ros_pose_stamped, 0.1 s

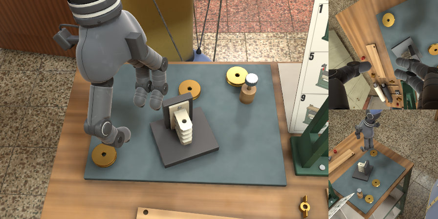R 651 -216 203, 32 4 -95, -72 66 -21, 54, tips 0 -39 164, 15 37 165, -15 37 165. Camera 907 -217 642, -50 9 -86, 29 95 -7
pose: {position: {x: 0.6512, y: -0.2159, z: 0.2028}, orientation: {x: -0.409, y: 0.898, z: -0.047, w: 0.157}}
gripper: {position: 0.0543}
thumb: {thumb_x: 0.0000, thumb_y: -0.0394, thumb_z: 0.1639}
index: {index_x: 0.0152, index_y: 0.0374, index_z: 0.1653}
middle: {middle_x: -0.0152, middle_y: 0.0374, middle_z: 0.1653}

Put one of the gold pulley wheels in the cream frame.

pose: {position: {x: 0.6461, y: -0.2239, z: 0.1915}, orientation: {x: -0.525, y: 0.834, z: -0.098, w: 0.140}}
gripper: {position: 0.0546}
thumb: {thumb_x: 0.0000, thumb_y: -0.0397, thumb_z: 0.1648}
index: {index_x: 0.0152, index_y: 0.0377, index_z: 0.1651}
middle: {middle_x: -0.0152, middle_y: 0.0377, middle_z: 0.1651}
